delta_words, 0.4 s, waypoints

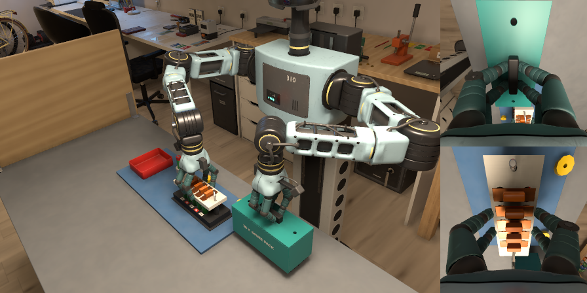R -120 667 833, 0 100 0, 76 0 65, 59, tips 18 -37 130, 19 38 131, -19 38 131, -19 -37 131. L 75 618 659, 0 100 0, -77 0 -64, 9, tips 19 12 130, 19 -13 130, -19 -13 131, -19 12 131. Base. Camera 753, -4 53 84, 100 8 0

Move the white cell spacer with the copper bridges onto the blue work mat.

R right 1 up 20 tipaway 0 close 15t500539486i500444473m500444472r500554473 L right 1 up 1 close 9t500469481i500546460m500545459r500455459
